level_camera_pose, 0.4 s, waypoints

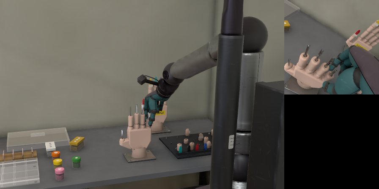R 28 470 1345, -17 99 -4, -30 -2 95, 16, tips 15 25 124, 15 69 126, 6 44 67, -10 40 61, -22 40 55. Camera 616, 0 27 96, 100 -1 0
R507617586483599496470498595016t500500500i500500500m500500500r500500500l500500500

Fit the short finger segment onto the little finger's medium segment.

R507616586483599496470498595016m500500505r500500503l501499504
